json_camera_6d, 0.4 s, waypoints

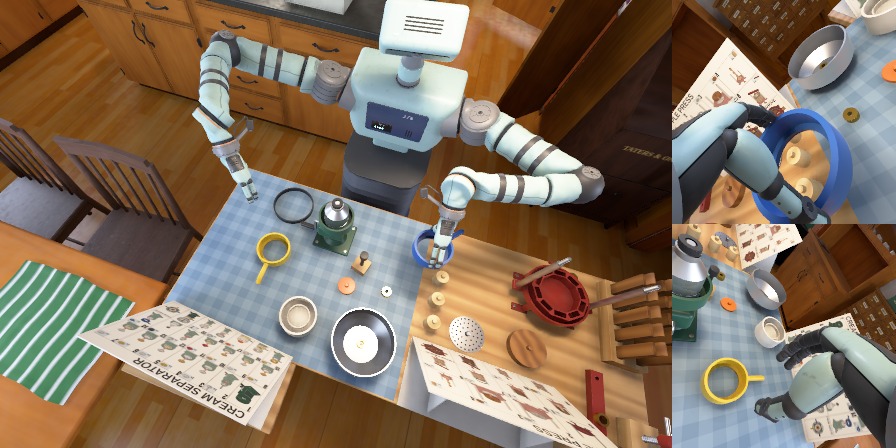R -239 -94 820, -3 47 88, 43 80 -41, 48, tips 13 9 104, 20 70 105, 5 70 105. L 277 68 859, -3 47 88, 17 -87 47, 81, tips 14 22 97, 18 -97 100, 3 -98 100. Base. Camera 970, 3 -47 -88
{"right": {"position": [-0.239, -0.094, 0.820], "rotation": [0.900, -0.369, 0.231, 0.434, 0.803, -0.408], "gripper": 0.048, "thumb": [0.013, 0.009, 0.104], "index": [0.020, 0.070, 0.105], "middle": [0.005, 0.070, 0.105]}, "left": {"position": [0.277, 0.068, 0.859], "rotation": [-0.985, -0.161, 0.056, 0.168, -0.868, 0.468], "gripper": 0.081, "thumb": [0.014, 0.022, 0.097], "index": [0.018, -0.097, 0.100], "middle": [0.003, -0.098, 0.100]}, "base": [0.000, 0.000, 0.000]}

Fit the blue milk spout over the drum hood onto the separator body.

{"right": {"position": [-0.240, -0.094, 0.821], "rotation": [0.900, -0.369, 0.230, 0.434, 0.803, -0.408], "gripper": 0.048, "thumb": [0.013, 0.009, 0.104], "index": [0.020, 0.070, 0.105], "middle": [0.005, 0.070, 0.105]}, "left": {"position": [0.198, 0.013, 0.840], "rotation": [-0.904, -0.392, 0.169, 0.426, -0.794, 0.434], "gripper": 0.081, "thumb": [0.013, 0.002, 0.105], "index": [0.017, -0.078, 0.106], "middle": [0.003, -0.088, 0.102]}, "base": [0.000, 0.000, 0.000]}
